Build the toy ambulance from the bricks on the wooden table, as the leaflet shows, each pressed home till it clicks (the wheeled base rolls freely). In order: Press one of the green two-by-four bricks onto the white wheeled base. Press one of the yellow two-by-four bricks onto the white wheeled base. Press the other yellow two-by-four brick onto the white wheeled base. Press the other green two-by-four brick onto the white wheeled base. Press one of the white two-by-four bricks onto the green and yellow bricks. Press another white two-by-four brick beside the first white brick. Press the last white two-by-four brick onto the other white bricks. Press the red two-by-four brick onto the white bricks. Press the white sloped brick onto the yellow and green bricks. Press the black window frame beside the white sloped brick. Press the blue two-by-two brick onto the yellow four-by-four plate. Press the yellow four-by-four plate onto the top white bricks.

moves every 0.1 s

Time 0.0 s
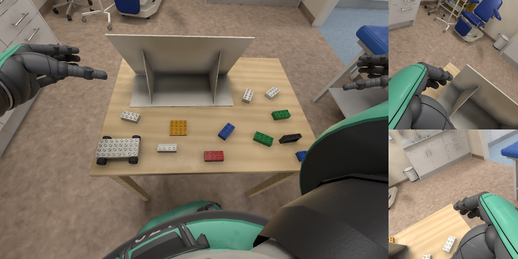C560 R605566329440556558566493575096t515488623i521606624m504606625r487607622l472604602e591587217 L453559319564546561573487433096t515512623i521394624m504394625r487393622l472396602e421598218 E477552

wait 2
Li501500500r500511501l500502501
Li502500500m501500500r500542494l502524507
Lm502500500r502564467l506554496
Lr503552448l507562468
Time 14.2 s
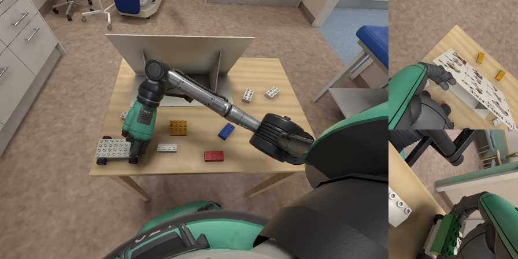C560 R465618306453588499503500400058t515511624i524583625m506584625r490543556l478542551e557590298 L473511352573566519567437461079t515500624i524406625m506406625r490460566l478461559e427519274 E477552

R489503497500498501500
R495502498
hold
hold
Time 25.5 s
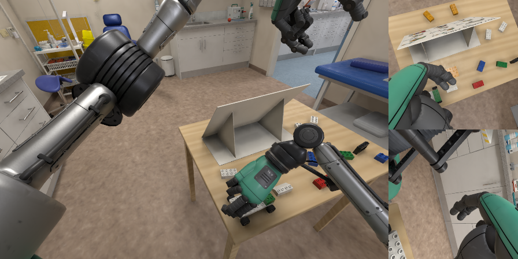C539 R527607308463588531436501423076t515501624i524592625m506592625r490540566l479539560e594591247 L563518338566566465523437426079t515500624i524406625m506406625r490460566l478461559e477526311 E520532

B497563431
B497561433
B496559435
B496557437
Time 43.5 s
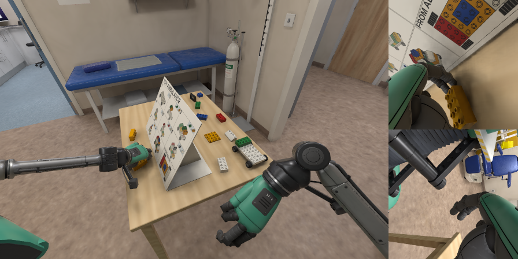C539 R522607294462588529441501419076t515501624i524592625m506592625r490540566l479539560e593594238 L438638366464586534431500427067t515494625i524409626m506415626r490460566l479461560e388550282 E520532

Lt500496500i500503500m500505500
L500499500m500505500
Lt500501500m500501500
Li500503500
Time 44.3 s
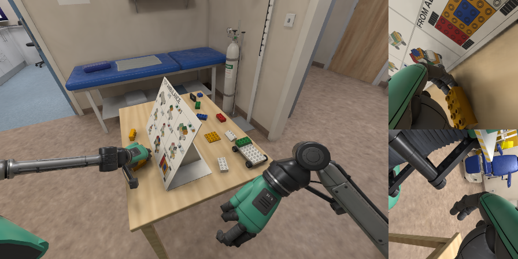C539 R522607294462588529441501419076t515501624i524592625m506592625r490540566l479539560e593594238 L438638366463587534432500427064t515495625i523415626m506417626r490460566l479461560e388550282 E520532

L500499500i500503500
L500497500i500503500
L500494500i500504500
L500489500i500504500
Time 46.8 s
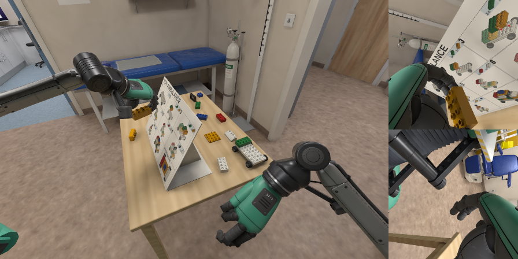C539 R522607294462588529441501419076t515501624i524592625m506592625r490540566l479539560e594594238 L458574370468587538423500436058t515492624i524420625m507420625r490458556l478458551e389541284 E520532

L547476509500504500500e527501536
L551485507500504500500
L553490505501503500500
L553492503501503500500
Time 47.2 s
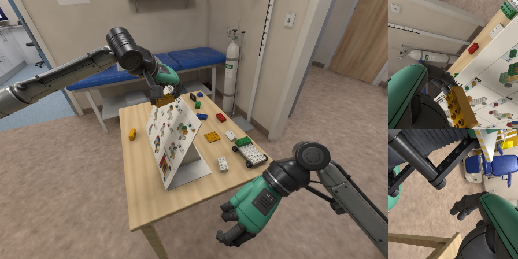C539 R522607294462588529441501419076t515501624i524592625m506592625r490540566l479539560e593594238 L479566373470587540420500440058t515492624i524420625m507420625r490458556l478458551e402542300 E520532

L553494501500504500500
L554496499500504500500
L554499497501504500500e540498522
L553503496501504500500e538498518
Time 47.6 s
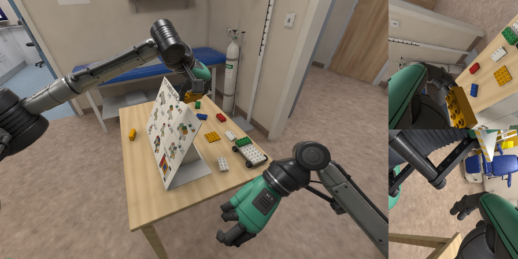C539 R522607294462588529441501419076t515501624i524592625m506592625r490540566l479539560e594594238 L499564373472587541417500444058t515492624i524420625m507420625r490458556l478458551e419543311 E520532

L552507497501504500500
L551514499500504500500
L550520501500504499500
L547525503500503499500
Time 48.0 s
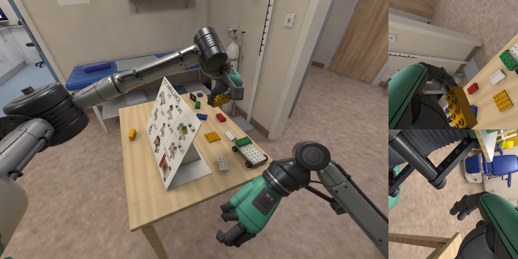C539 R522607294462588529441501419076t515501624i524592625m506592625r490540566l479539560e593594238 L524570373474587543414499449058t515492624i524420625m507420625r490458556l478458551e437544317 E520532

L544529504501503500500
L541533505501504500500
L539537505501504499500e531512499
L534541505500504499500e529513498
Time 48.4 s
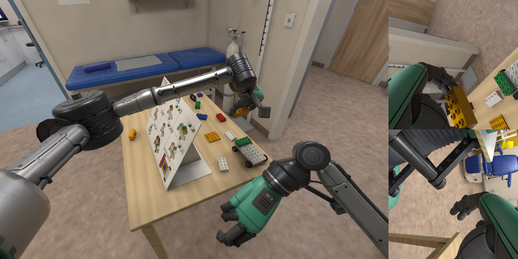C539 R522607294462588529441501419076t515501624i524592625m506592625r490540566l479539560e593594238 L543584375476587544411499454058t515492624i524420625m507420625r490458556l478458551e452549318 E520532

L529543505500504499500e526516496
L523546505500504499500e522519494
L517546504501504499500e517519493
L511545502501503499500e512518494
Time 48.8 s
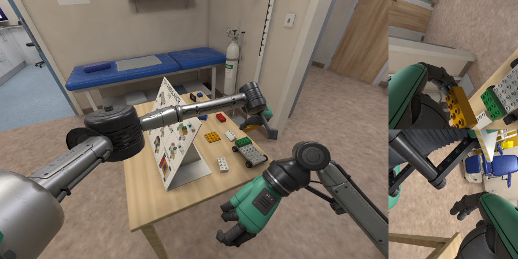C539 R522607294462588529441501419076t515501624i524592625m506592625r490540566l479539560e593594238 L553603377479587545409499459058t515492624i524420625m507420625r490458556l478458551e463556315 E520532

L506540501501503500500
L503533501500502500500t503470495r500499500
L502527501
L501520501500501499500
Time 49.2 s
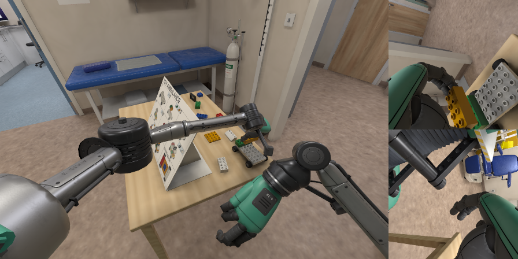C539 R522607294462588529441501419076t515501624i524592625m506592625r490540566l479539560e593594238 L556618377480587546408499461058t516492624i524420625m507420625r490457556l478458551e467562313 E520532

L501514500
L500507500
hold
hold
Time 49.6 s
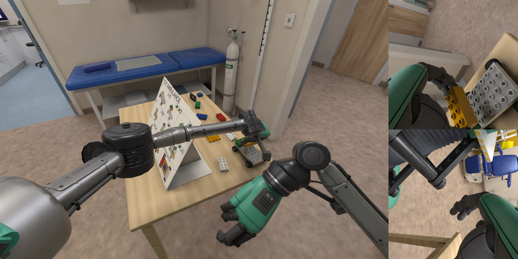C539 R522607294462588529441501419076t515501624i524592625m506592625r490540566l479539560e593594238 L556622377481587546408500462058t516492624i524419625m507420625r490457556l478458551e467564312 E520532

L501504503
L501508506
L501511505
L501512502t500470495
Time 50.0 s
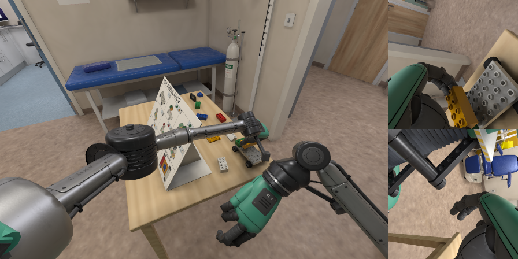C539 R522607294462588529441501419076t515501624i524592625m506592625r490540566l479539560e593594238 L556625379481587546408500462058t516492624i524419625m507420625r490457556l478458551e469565311 E520532

L500511500
L500508499
hold
hold
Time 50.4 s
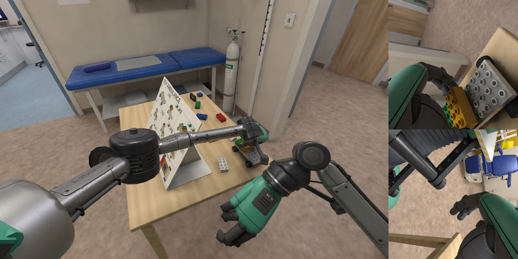C539 R522607294462588529441501419076t515501624i524592625m506592625r490540566l479539560e593594238 L556628379481587546408500462058t515492624i524420625m507420625r490457556l478458551e470566310 E520532

L500500500
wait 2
L499500501501499500500
L499501501501498499500
L499502501
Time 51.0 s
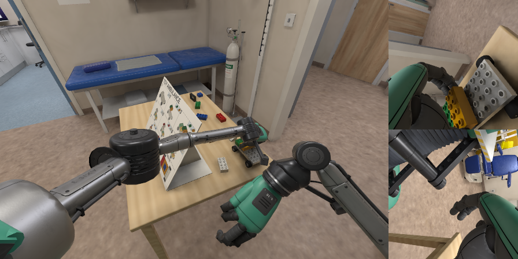C539 R522607294462588529441501419076t515501624i524592625m506592625r490540566l479539560e593594238 L556629379481587546408501461058t515492624i524420625m507420625r490457556l478458551e470567310 E520532

L500503500
L500503500
L500503500
L500504500t503469496
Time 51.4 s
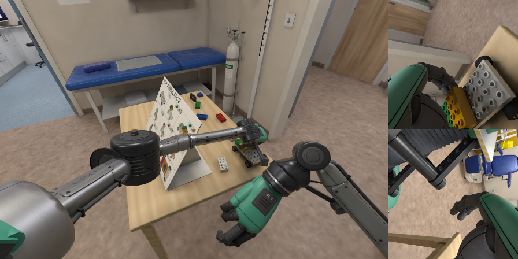C539 R522607294462588529441501419076t515501624i524592625m506592625r490540566l479539560e594594238 L556630380481587546408501460058t514493624i523420625m507420625r490457556l478458551e471567310 E520532

hold
hold
hold
L499506500
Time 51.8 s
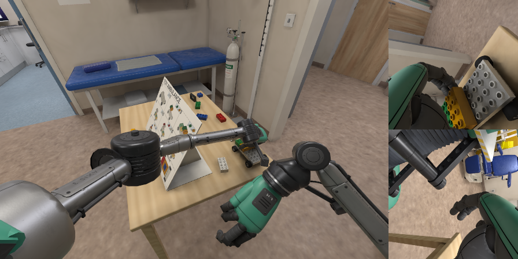C539 R522607294462588529441501419076t515501624i524592625m506592625r490540566l479539560e594594239 L557630380481587546408501460058t514493624i523420625m507420625r490457556l478458551e471567310 E520532

L499509500t504466494m499515496
L499512499
L500515499
L500517499
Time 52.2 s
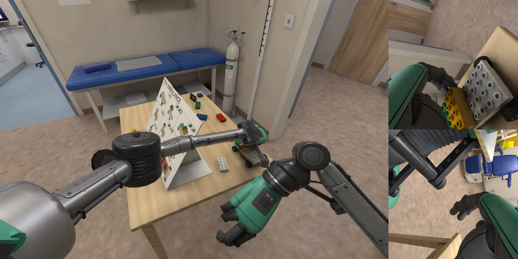C539 R522607294462588529441501419076t515501624i524592625m506592625r490540566l479539560e594594239 L557630380481586547408502460058t512493624i523421625m505421625r490457556l478458551e472568310 E520532

L499519499t504466495i500515498m501515497
hold
hold
hold
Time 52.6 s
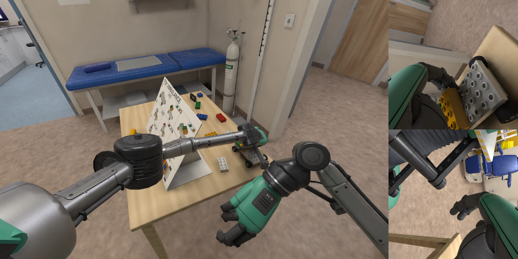C539 R522607294462588529441501419076t515501624i524592625m506592625r490540566l479539560e594594239 L557633379481586547408502460058t510494624i523421625m506421625r490457556l478458551e472569309 E520532

hold
L499511500
L499510500
L499506500
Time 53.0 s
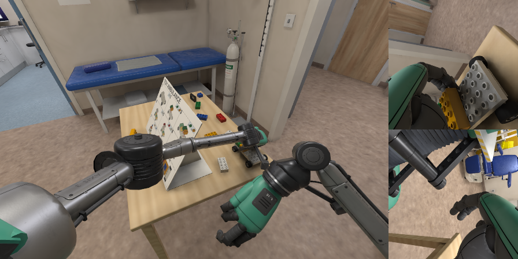C539 R522607294462588529441501419076t515501624i524592625m506592625r490540566l479539560e594594239 L557633379481586547408502460058t510494624i523421625m506421625r490457556l478458551e473569309 E520532

L499503500t504479499i499509499m500509498
L499502500t500497500i500502500m500502500
L499501500t499501500i500499500m500499500
Lt499501500i500499500m500499500
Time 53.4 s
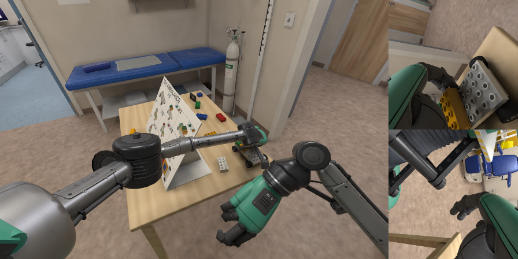C539 R522607294462588529441501419076t515501624i524592625m506592625r490540566l479539560e593594238 L557632379481586546408501460061t510495624i524420625m506420625r490457556l478458551e472569309 E520532

Lt500501500i500498500m500498500
Lt500502500i500498500m500498500
L499500500t502505500i500491500m500491500r500502502l500501502
Lt503505500i500490500m500490500r500501504l500501503
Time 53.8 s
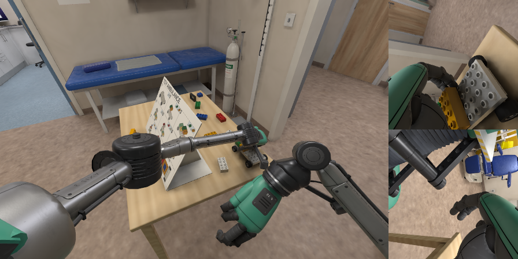C539 R522607294462588529441501419076t515501624i524592625m506592625r490540566l479539560e593594238 L556632379481587546408501460070t511499624i524414625m506414625r490458557l478459552e471569309 E520532

Lt504501500r500502507l501503504
Ll501501505
L500493500r500500504
L500483500r500500502l500500503
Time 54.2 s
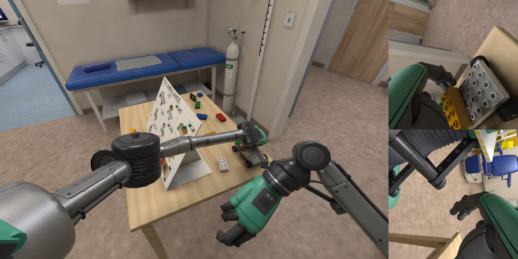C539 R522607294462588529441501419076t515501624i524592625m506592625r490540566l479539560e593594238 L557630379481587546408501460076t514499624i524408625m506408625r490459563l479460557e471568309 E520532

L500480500499497497500r500500502e494491505
L500486500499491493500l500500502e494496503
L499491500499487491500r500500502
L499495500498486490500r500501501
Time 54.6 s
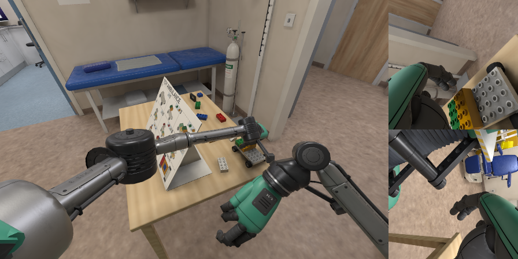C539 R522607294462588529441501419076t515501624i524592625m506592625r490540566l479539560e593594238 L557625379483589543414508450076t514499624i524408625m506408625r490459565l478461559e468567311 E520532

L499494501498486489500t501499500r500501501
L499494501499486489500
L499494500499487490500
L500494500498487490500
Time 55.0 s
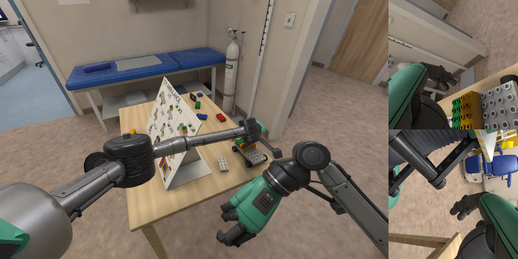C539 R522607294462588529441501419076t515501624i524592625m506592625r490540566l479539560e593594238 L556623379490592538430520432075t515498624i524408625m506408625r490460566l478461559e467569310 E520532

L500494500498486490500
L500494500499486490500
L500494500499487489500
L500494500499487489500
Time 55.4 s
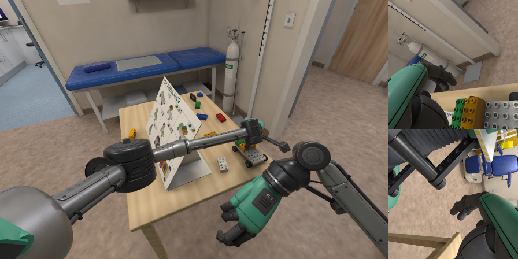C539 R522607294462588529441501419076t515501624i524592625m506592625r490540566l479539560e593594238 L557620379498594534449528419075t515498624i524408625m506408625r490460566l478461559e467572309 E520532

L499495501498486490500
L500494501498486490500
L501495501499486490500e505501498
L502496502499486490500
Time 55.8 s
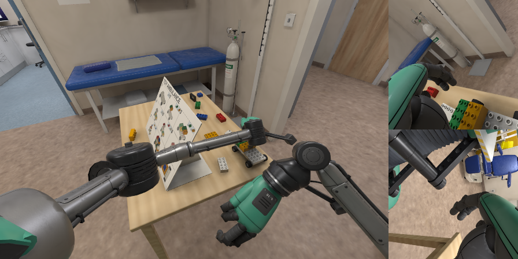C539 R522607294462588529441501419076t515501624i524592625m506592625r490540566l479539560e593594238 L557618379505595532468532411075t515498624i524408625m506408625r490460566l478461559e468574308 E520532

L502496503499487490500
L503497502498487490500
L502498502499490492500
L501499501500495496500
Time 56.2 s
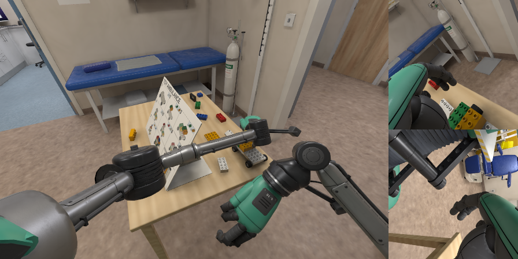C539 R522607294462588529441501419076t515501624i524592625m506592625r490540566l479539560e593594238 L558617380513594532490533406075t515498624i524408625m506408625r490460566l478461559e471575306 E520532

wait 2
Lt500500501
Lt506497502i500496500m500499501
Lt533479500i501484497m500491500r500501508l501501502
Lt553453486i502467487m500472499r498488538l499499519
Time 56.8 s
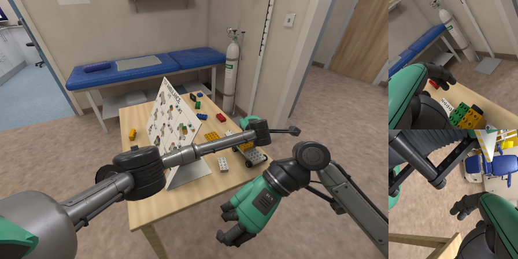C539 R522607294462588529441501419076t515501624i524592625m506592625r490540566l479539560e593594238 L558617380513594532491533406074t525494626i524403625m506406626r490460568l479461560e472575306 E520532

Lt550430467i502460478m499451486r492443553l491475542
Lt517422454i502469480m498455482r492400525l480432534
Lt491440461i501483487m498469480r495411498l482419506
Li501492492m499490492l488447491
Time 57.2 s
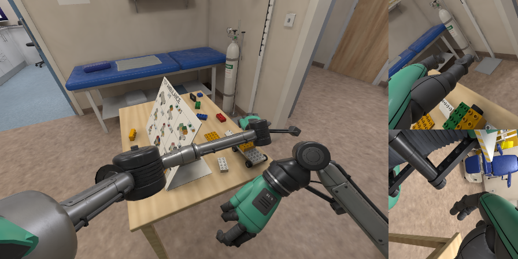C539 R522607294462588529441501419076t515501624i524592625m506592625r490540566l479539560e593594238 L558617380513594532491533406036t571409581i526362603m504354609r482372612l462402602e472575306 E520532

Lt487489495i499501501m500501500l497482490
Lt495506506i493524518m499524515r500505503l500498499
Lt493521512i490559528m500576513r502551517l502519510
Lt483536512i492580520m501594481r505590495l511561506
